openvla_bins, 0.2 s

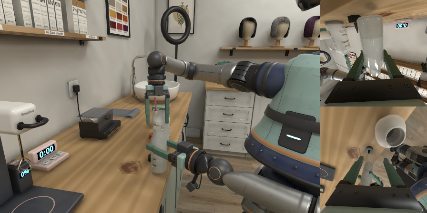R -9 55 783, 2 99 11, 98 -4 21, 62. L -12 124 675, -73 -19 66, -69 20 -70, 53. Camera 411, 1 -96 -27

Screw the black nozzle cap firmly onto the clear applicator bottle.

121 166 122 149 106 125 197 128 128 128 128 128 128 146
